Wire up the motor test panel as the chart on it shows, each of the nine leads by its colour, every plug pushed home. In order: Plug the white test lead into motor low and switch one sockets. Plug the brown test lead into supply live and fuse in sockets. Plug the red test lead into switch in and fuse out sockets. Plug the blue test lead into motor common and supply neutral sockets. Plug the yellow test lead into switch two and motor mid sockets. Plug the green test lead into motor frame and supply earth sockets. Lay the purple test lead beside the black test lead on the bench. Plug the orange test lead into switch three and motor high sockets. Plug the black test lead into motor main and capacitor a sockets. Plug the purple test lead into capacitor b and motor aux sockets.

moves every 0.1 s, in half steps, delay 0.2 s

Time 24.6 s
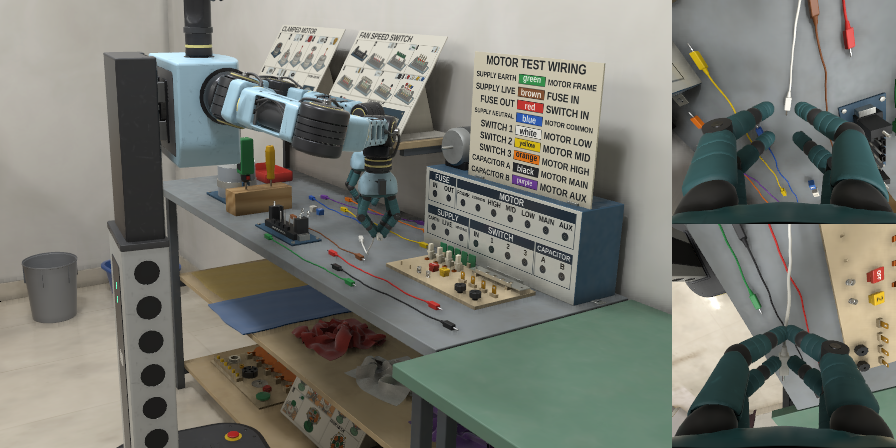C515 R523620681500600500599500514000t518498631i519507633m481511630r481490629e492553612 L522624766500600500401500486020t519518631i519482631m481482631r481518631e460563812

L488568496500512500500
L485586495500514500500
L488592496500512500500
L489590498500510500500
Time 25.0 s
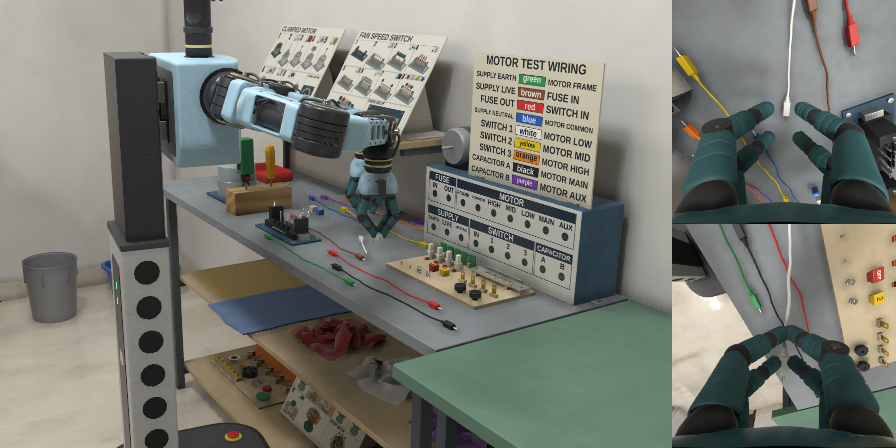C515 R523620681500600500599500514000t518498631i519507633m481511630r481490629e492553612 L521631765500600500400500490020t519518631i519482631m481482631r481518631e460565811

L491578499
L494564500e499522485
L496546499
L498530501499500498500
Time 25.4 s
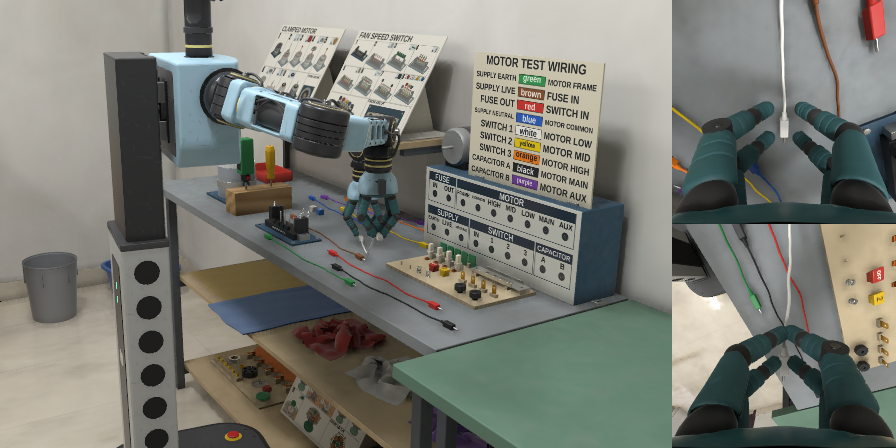C515 R524620681500600500599500514000t518498631i519507633m481511630r481490629e492553612 L520646765499600500400499495020t519518631i519482631m481482631r481518631e459572808

L498516501
hold
hold
hold
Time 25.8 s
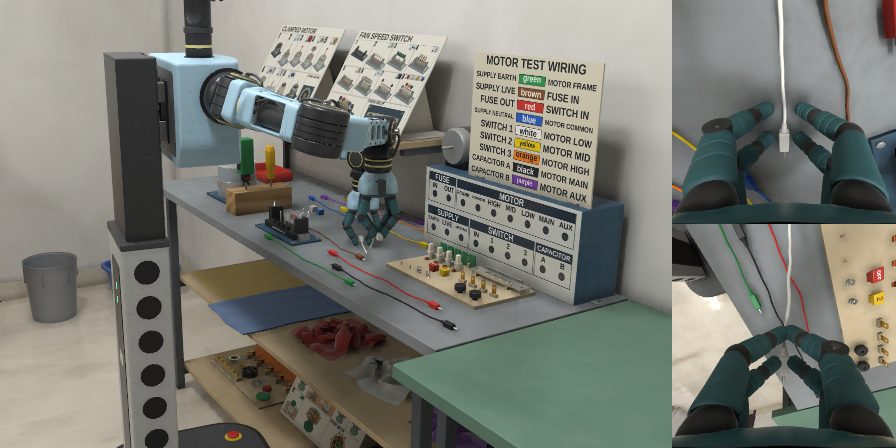C515 R523620681500600500599500514000t518498631i519507633m481511630r481490629e492553612 L519651764500600500400500495019t519518631i519483631m481482631r481518631e459574807

Li500499500
Lt500499500i500501500m500501500r500499500
Lt500495500i500504500m500504500r500495500
L497502503
Lt500495500i500504500m500505500
Lt500495500i500504500m500505500r500495500
Lt500495500i500504500
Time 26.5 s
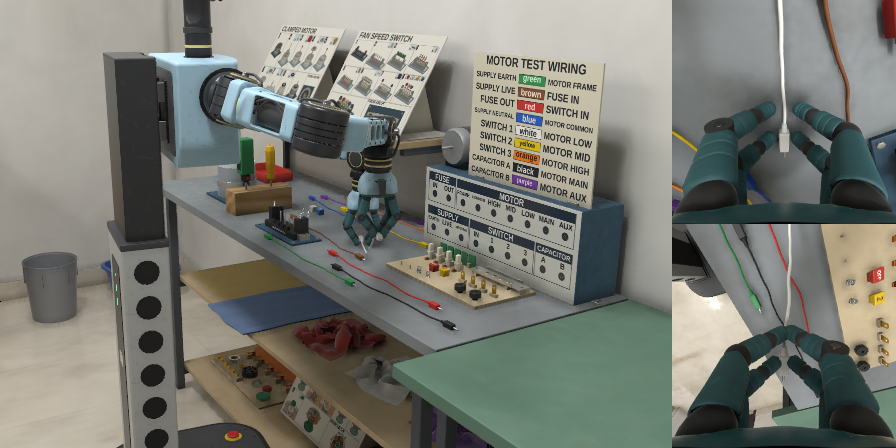C515 R523620681500600500599500514000t518498631i519507633m481511630r481490629e492553612 L519651764500600500400500496014t519515631i519485631m481485631r481515631e459574807

Lt500495500i500504500m500500501r500500501
Lt500495500i500504500m500499500r500501500
Lt500495500i500504500
Lt500495500i500504500
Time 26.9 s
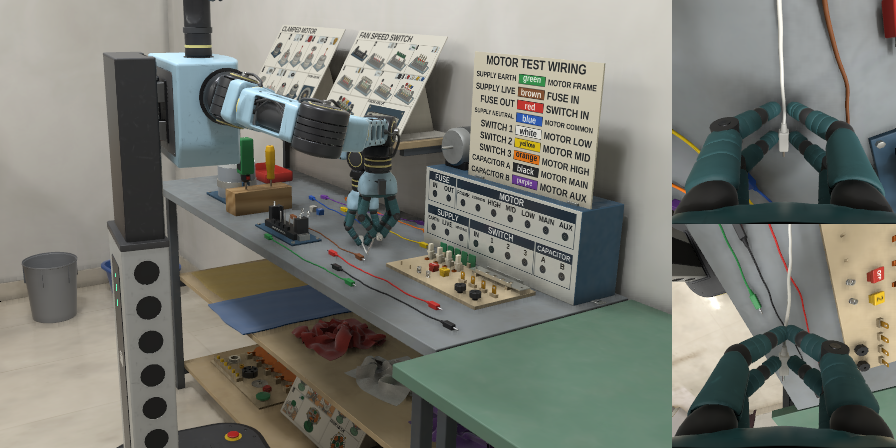C515 R523620681500600500599500514000t518498631i519507633m481511630r481490629e492553612 L519651764500600500400500496004t519509631i519489631m481487631r481513631e459574807

Lt500495500i500505500
L499504503t500494500
Li500507499m500501500
Li500508499
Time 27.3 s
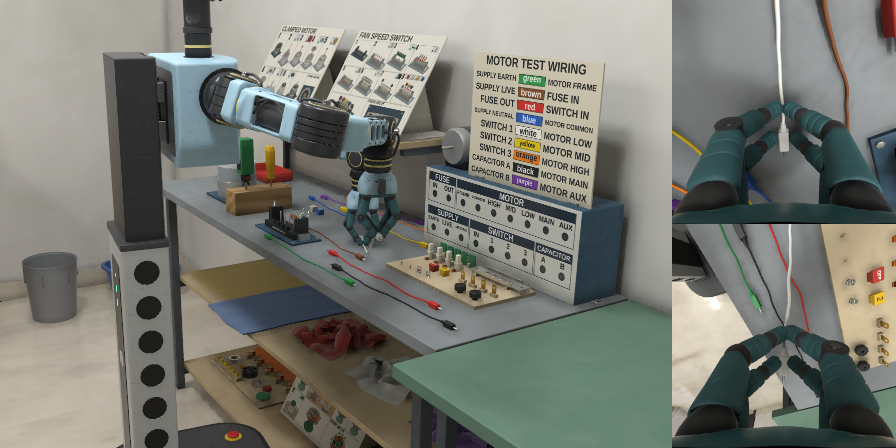C515 R523620681500600500599500514000t518498631i519507633m481511630r481490629e492553612 L519651764500600500400500496000t519506632i519491632m481486631r481514631e459574807

Lt500496498i500507498r500499499
Lt500485492i500520489m500517492r500483492
Lt500475485i500533478m500531483r500469483
Lt500470479i500540468m500537474r500463474
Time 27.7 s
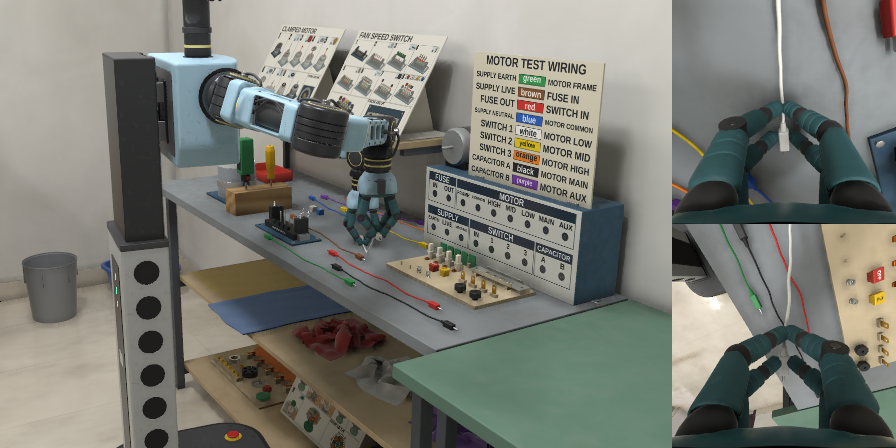C515 R523620681500600500599500514000t518498631i519507633m481511630r481490629e492553612 L519650764500600499400500496000t519505633i519492633m481486631r481514631e459574807

Lt500471480r500464475
L494500502i500539469
L494494502
L496484499
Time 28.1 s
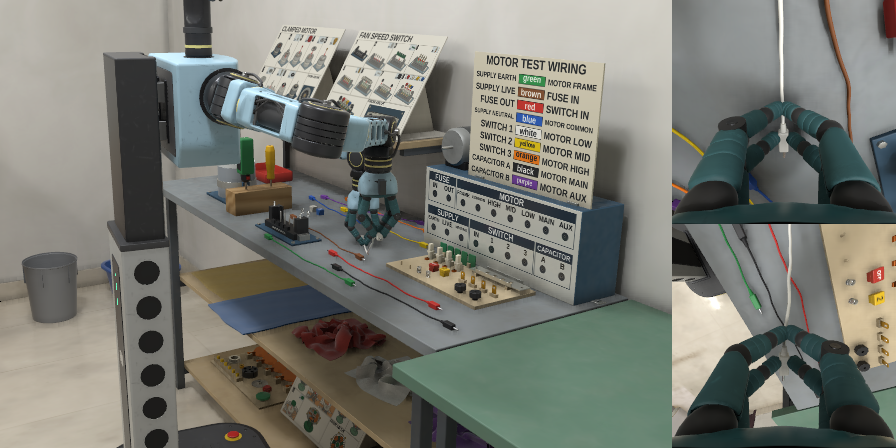C515 R523620681500600500599500514000t518498631i519507633m481511630r481490629e492553612 L520651764500600499400500496000t519503632i519493632m481489630r481510630e459574807

L497470499
L499460496
L497454497
L497462497
